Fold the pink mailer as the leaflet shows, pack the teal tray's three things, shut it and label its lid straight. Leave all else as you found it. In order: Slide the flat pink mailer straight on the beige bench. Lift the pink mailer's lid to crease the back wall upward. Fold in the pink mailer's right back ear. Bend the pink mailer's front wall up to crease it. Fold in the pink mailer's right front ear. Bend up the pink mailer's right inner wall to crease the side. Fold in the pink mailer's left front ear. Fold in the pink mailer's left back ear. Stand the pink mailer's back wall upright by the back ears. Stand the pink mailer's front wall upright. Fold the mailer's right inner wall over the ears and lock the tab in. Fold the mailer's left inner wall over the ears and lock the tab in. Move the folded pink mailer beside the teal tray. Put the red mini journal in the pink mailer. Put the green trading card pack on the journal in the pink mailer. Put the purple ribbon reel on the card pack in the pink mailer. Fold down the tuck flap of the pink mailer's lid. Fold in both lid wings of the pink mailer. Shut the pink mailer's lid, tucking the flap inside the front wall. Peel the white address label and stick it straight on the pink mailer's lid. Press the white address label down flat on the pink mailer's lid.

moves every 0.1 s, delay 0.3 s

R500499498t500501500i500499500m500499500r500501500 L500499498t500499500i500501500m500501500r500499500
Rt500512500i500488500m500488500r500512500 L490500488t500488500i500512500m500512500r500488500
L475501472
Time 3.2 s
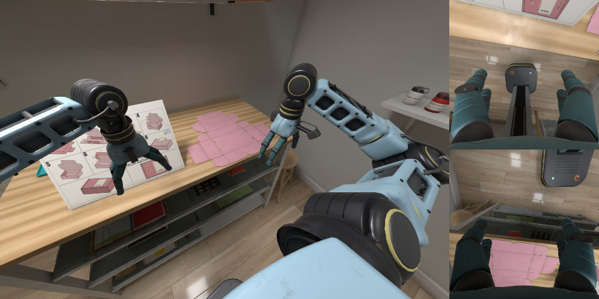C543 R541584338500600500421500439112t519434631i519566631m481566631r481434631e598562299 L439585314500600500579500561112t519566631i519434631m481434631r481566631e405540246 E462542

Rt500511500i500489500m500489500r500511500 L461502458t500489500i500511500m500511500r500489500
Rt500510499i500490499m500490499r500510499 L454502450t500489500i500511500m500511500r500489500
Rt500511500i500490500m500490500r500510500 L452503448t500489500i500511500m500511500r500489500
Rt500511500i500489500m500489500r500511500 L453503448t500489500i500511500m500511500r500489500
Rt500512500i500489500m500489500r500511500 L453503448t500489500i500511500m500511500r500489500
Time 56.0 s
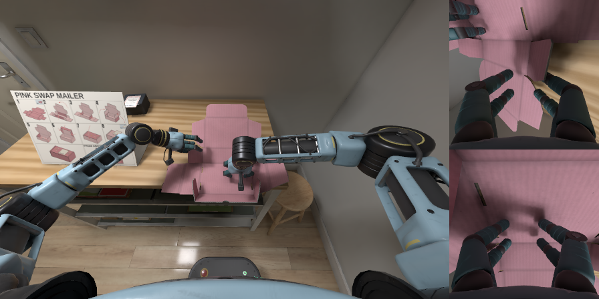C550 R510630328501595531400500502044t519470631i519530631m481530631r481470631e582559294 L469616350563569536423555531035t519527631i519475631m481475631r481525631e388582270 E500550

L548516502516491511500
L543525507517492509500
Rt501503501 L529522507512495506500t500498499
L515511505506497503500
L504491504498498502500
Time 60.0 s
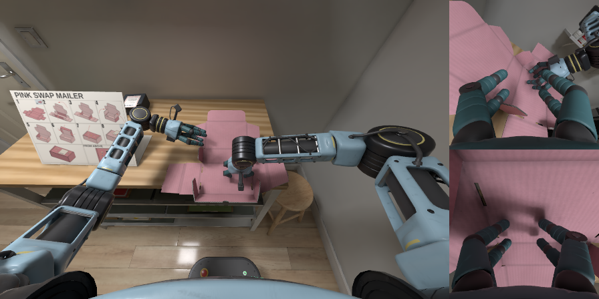C550 R510630328501595531400500502044t519470631i519530631m481530631r481470631e582559294 L475604351596529499516445418051t519534631i519466631m481466631r481534631e411598274 E500550

L500503474514491489500
L501497465518496496500
L501496459520499501500
L501501456518502503500
L500509457510505502500
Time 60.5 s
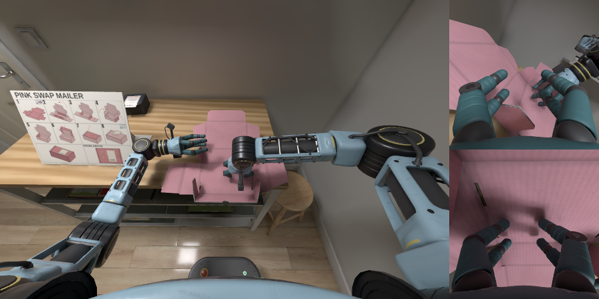C550 R510630328501595531400500502044t519470631i519530631m481530631r481470631e582559294 L475609346598501521520454414051t519534631i519466631m481466631r481534631e414610257 E500550

L499516461502508501500e491502475
L499516474e493500486
Le496500494
L501508496m500493501
Lm500491501
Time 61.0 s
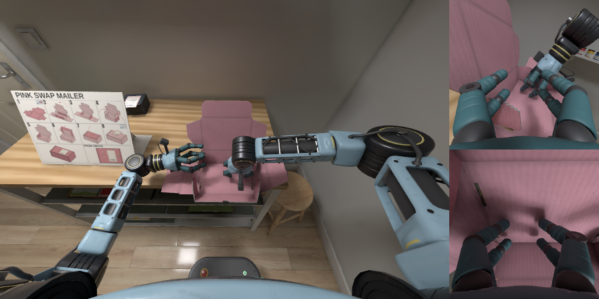C550 R510630328501595531400500502044t518470631i519530631m481530631r481470631e582559295 L475609331598500519518471406051t519534631i519466631m481469631r481534631e411613245 E500550

Ri500502502 Lm500489501
Lm500488501
Rt502501500 Lm500487501
R501507499 Lm500486500
R501501498 L500505502m500485500
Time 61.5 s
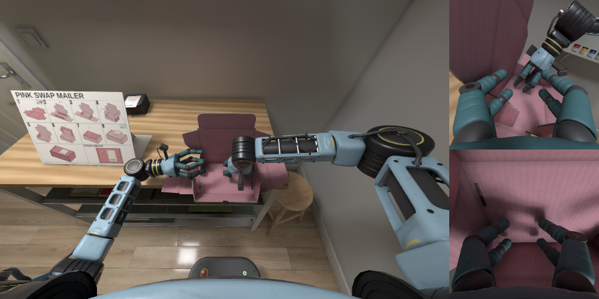C550 R510630328501595531400500502044t518470631i519530631m481530631r481470631e582559295 L475611327599500516515470406051t519534631i519466631m481472631r481534631e410613243 E500550

R497486497499500500500 Lm500484500
R490464495497500500500 Lm500483500
R484449492496500500500t499500500i500500499 Lm500481500
R482449485496500500500t498499500i500499499 Lm500480500
R483455480497500500500e490479505 Lm500479500
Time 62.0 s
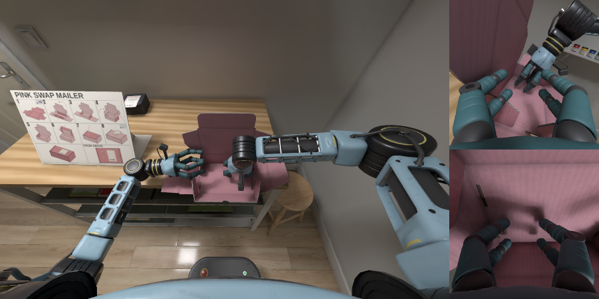C550 R510627327500595530400500502045t520471631i519532633m481530631r481470631e582559294 L475611327599500516515470406051t519534631i519466631m481472630r481534631e410613243 E500550

R485460476497500500500i500499499e489479504 Lm500479500e500499502
R483472469497500500500t500503499i500494498m500495499r500505499 Lm500478500
R479490457t500513497i500479494m500480495r500520495 Lm500478499
R475507447498500500500t500505499i500492498m500492498r500508498 Lm500477499
R473516441t500515496i500478493m500478492r500522493
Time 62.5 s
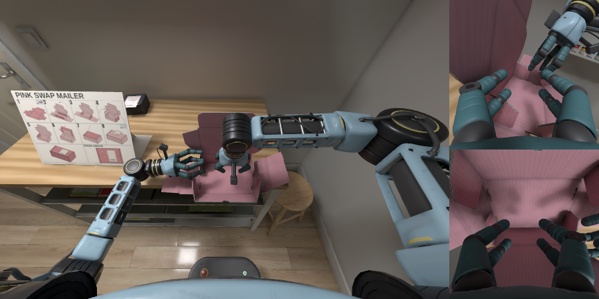C550 R502607318500597526400499502043t518470631i519530631m481529631r481470631e578549297 L475611327599500516515470406051t519534631i519466631m481470631r481534631e409613243 E500550

R473519439498500500500t500496501i500507502m500507502r500493502 Lm500477499
R473520438t500495502i500509503m500509503 Lm500477498
R478529450498500500500t500492503i500513504e461515503
R486545471e473521500 Lm500477498
R495544495e490517499
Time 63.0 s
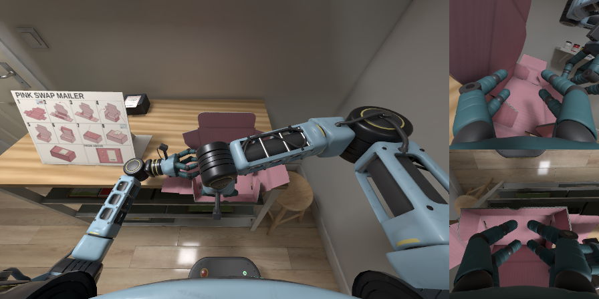C550 R492611297500597524400500502019t519480629i519515628m481515628r481485628e568552300 L475611327599500516515471406051t519534631i519466631m481468631r481534631e409613243 E500550

R500526512e502510499
R502505521
R501494523
R501492523
R501493521
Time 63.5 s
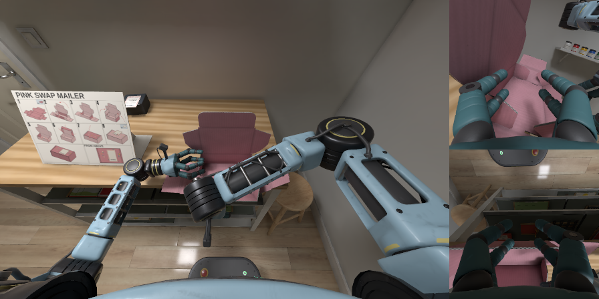C550 R487624290501597523400500502034t519475631i519525631m481525631r481475631e558558301 L475611327599500516515471406051t519534631i519466631m481466631r481534631e409613243 E500550

R501496517
Rr500499501
R500499506m500501500
hold
Lm500482499
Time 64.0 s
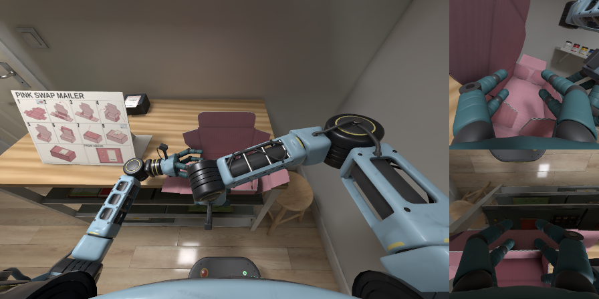C550 R487621297500597523400500502034t519475631i519525631m481525631r481475631e561556301 L475611327599500516515471406051t519534631i519466631m481465631r481534631e409613243 E500550

Rr500501500
L501507502499501500500t500495500i500504500m500495501r500496500
L501508502503503500500m500502500
L501509502509504501500m500504500
L502509501513506502500t500499500i500501500m500501500r500499500
Rr500501499 L503509500515506502500i500501500m500501500r500499500
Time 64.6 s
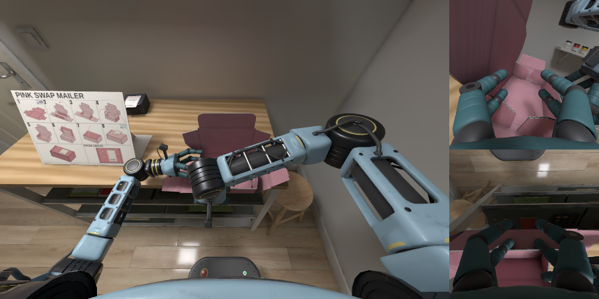C550 R487621297500597523400500502034t519475631i519525631m481525631r481474632e561556301 L475611327599500516515472405048t519532631i519468631m481465631r481532631e409613243 E500550

L503508499515506502500
R503499500 L503507500515506502500m500498501
R513490498497499504500 L503506500510505502500m500496501
R524480497493498508500 L505507498
R532473495491498511500r500499500 L506506498m500496501
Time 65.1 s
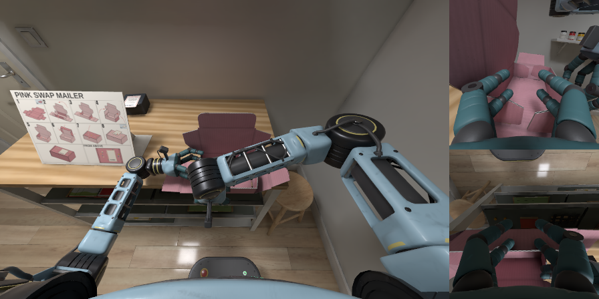C550 R487621297500597523400500502034t519475631i519525631m481526631r481475631e561556300 L475613327600499508508494400043t519530631i519470631m481473631r481528631e412613247 E500550

R537471497490498512500 L507506499m500495501r500504500
R543471504492498513500
R549471513494498514500 Lr500506500
R553471520496498515500 L502506498500500500500m500496500
R555472522496499515500 Lr500506500
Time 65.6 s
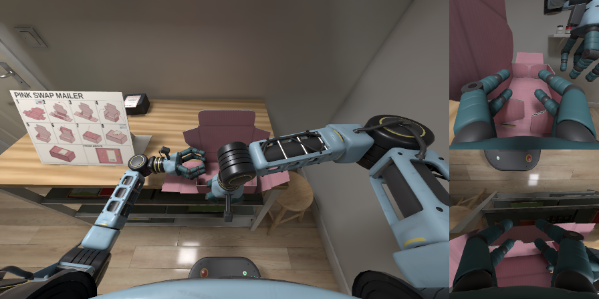C550 R499611296485598512401485500034t519475631i519525631m481526631r481475631e584554294 L476613327600500506506499400043t519530631i519470631m481471631r481526631e412612248 E500550

R556472523497499515500 Lr500506500
R556473523497499515500 Lr500507501
R555476523497499516500
R556481524497499516500 L500506499
R557491525498499517500 Lr500506500
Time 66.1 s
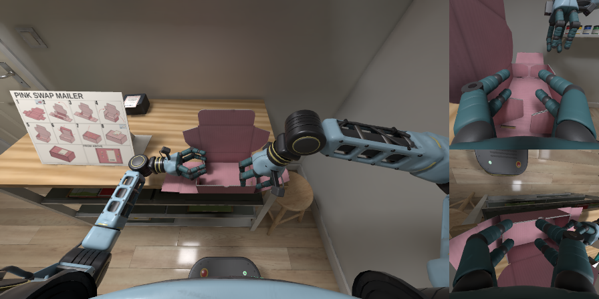C550 R521598305463593506407463499034t519475631i519525631m481526631r481474631e611553271 L476613327600500506506500400043t519530631i519470631m481470631r481528631e412613248 E500550

R558502526498500518500
R559509526498500519500
R558514526499500518500 Lm500498500
R551521523500500517500
R542531520502500516500
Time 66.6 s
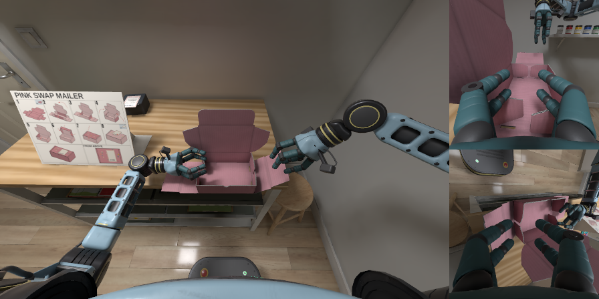C550 R545595315440580502420440501034t519475631i519525631m481526631r481474631e621553251 L476613327600500506506500400043t519530631i519470631m481470631r481530631e412613248 E500550

R529544516504500514500 Lm500498500r500504500
R519552513505500512500e497511508
R510541507504500507500 Lm500499500
hold
Lr500503500
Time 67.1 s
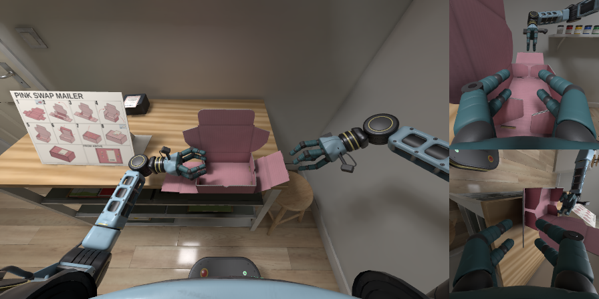C550 R561606323424565503435424499034t519475631i519525631m481526631r481474631e621556248 L476613327600500506506500400043t519530631i519470631m481470631r481530631e412613248 E500550

hold
R498500500
hold
R497508500500500500500
R494522499500500501500 Lr500503500
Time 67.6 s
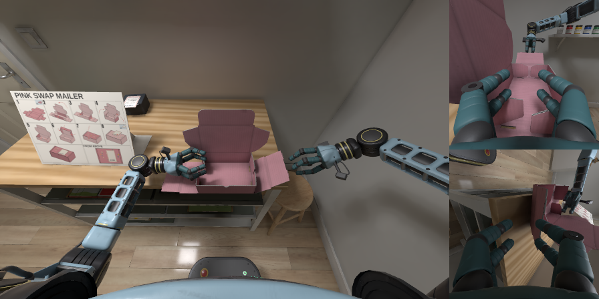C550 R563615324421561505439421497034t519475631i519525631m481526631r481474631e621558250 L476613327600500506506500400043t519530631i519470631m481470631r481530631e412613248 E500550

R484522499
R471506499500500499500
R458484500500501493500
R450469500500501487500
R450467500500501484500 Lr500503501
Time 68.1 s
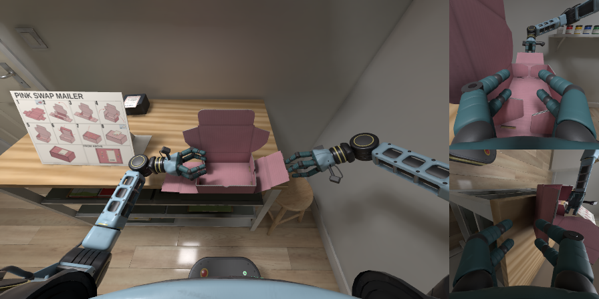C550 R560620324421561504439421497034t519475631i519525631m481526631r481474631e620560252 L476613327600500506506500400043t519530631i519470631m481470631r481530631e412613248 E500550

R457474500501501484500 Lm500499500
R465483500501501485500 Lr500503501
R469488500500501487500m500499500e490492524 Lm500499500r500503500
R468491500500501485500e486493529
R464494500500501482500e480493536
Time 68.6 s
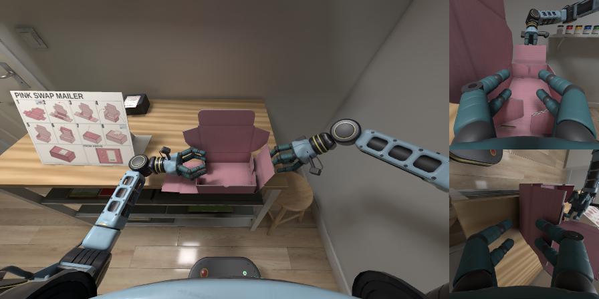C550 R542610324433574505425433498034t519475631i519525631m481526631r481474631e619558257 L476613327600500506506500400043t519530631i519470631m481470631r481530631e412613248 E500550

R462499500500501480500e475492541
R463506500500501482500m500501500
R475513499500501487500m500501500
R492518499500501496500i500503501
R502519498500500502500i500504501
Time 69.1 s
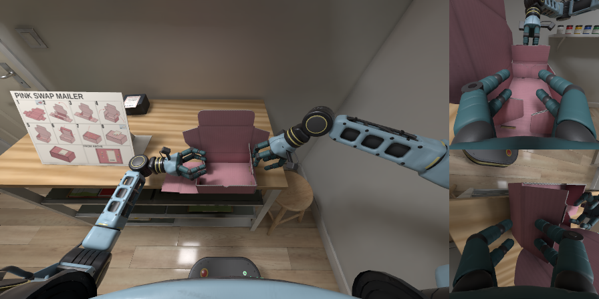C550 R527608325456590506410456499033t519475631i519523630m481524631r481474631e609554273 L476613327600500506506500400043t519530631i519470631m481471631r481529631e412613248 E500550

R501517498i500503501 Lr500504500
R496515499500500499500
R494514500500501491500
R494513500500501485500i500499500
R494512500500501482500i500499500 Lr500505500
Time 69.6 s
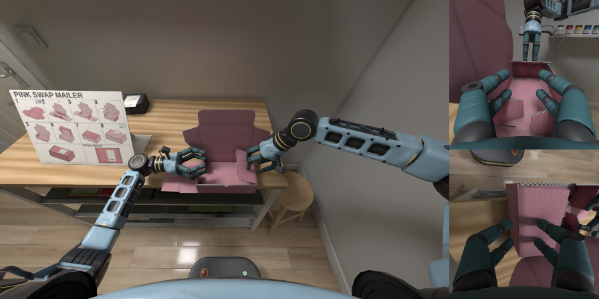C550 R524614324458591506409458499037t519475631i519528631m481525631r481474631e607556276 L476612327600500506506500400043t519530631i519470631m481471631r481529631e412613248 E500550

R495512500500501481500i500499500
R496512500500501481500i500499500
R496513500500501481500i500499500
R497514500500501481500i500499501
R499513500500501485500t500505500i500500501r500504500
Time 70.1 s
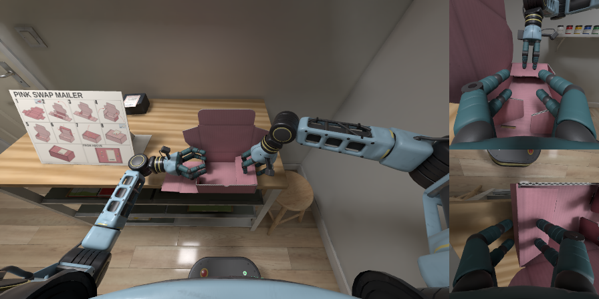C550 R523619324481598505402481501035t519475631i519526631m481525631r481474631e599555284 L476612327600500506506500400043t519530631i519470631m481471631r481529631e412613248 E500550

R502511500500501491500
R505510499499500496500t500506500r500504500 Lm500498501
R506509499t500506500r500504501 Lm500497501
R506509500499500499500t500506500i500499499r500504500
R505508500t500506500r500504500
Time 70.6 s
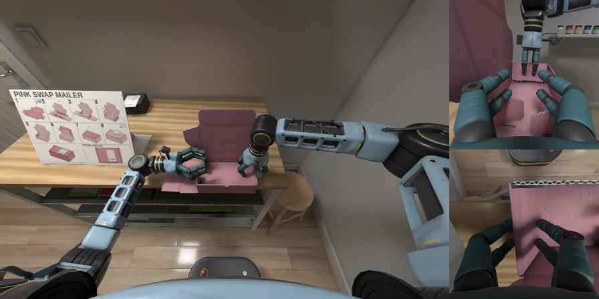C550 R523624324499600505400499502032t519479631i519527632m481526631r481477631e592554290 L476612327600500506506500400043t519530631i519470631m481471631r481529631e412613248 E500550

R505507500499500500500t500506500r500505500
R504507499t500505500r500505500
R503504499t500506500i500500501r500505500
R503501499t500501500m500499500r500505500 Lm500498500
R502499500i500499500m500499500r500505500
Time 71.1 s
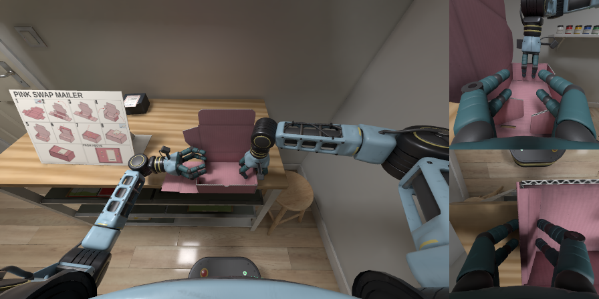C550 R525627325500600504400500502024t519487631i519527631m481527631r481483631e592555290 L476612327600500506506500400043t519530631i519470631m481471632r481530631e412613248 E500550

Ri500499499m500499500r500505500
Rr500505500
Rm500499500r500505500
Rt500502500r500501500 Lm500497500
Rt500512494i500480495m500480494r500517491
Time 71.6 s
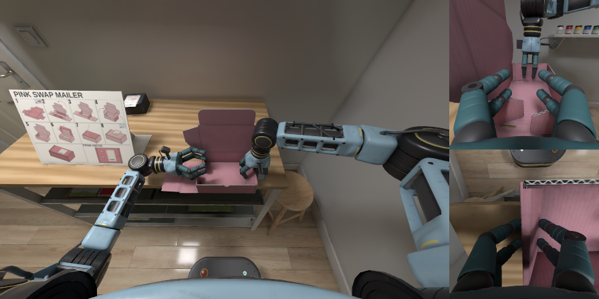C550 R525627324500600504400500502025t519489631i519530631m481529631r481490631e592556289 L476612327600500506506500400043t519530631i519470631m481471631r481530631e412613248 E500550

Rt500523487i500463485m500463484r500531478 Lm500497500
Rt500528481i500454475m500453474r500540467 Lm500497500
R500499499i500457477m500457476 Lm500497500
Rt500524484i500466481m500465480r500536470 Lm500497499
Rt500522486i500469482m500467481r500534472 Lm500498499
Lr500503501
